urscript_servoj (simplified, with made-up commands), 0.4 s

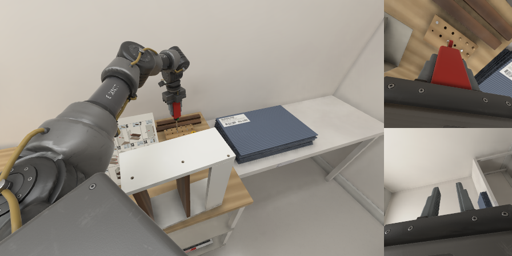R joints 88 141 -132 129 32 12 -25, 249 -610 320, 99 -15 0, 0 0 -100, 32. L joints 101 38 -134 44 -69 33 -5, 614 549 187, 0 -1 -100, 97 -24 0, 42. Torso joints 854. Base. Head 38 42. Camera 116 51 696, 59 46 -67, 61 -79 0
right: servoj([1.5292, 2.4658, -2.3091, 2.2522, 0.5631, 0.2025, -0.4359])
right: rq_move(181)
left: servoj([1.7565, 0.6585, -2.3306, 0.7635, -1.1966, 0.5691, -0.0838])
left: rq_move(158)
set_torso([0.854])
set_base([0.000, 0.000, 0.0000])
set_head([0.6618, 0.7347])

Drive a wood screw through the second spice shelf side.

left: servoj([1.7529, 0.6603, -2.3284, 0.7661, -1.1943, 0.5669, -0.0825])
left: rq_move(181)
set_base([0.000, 0.000, -0.0001])
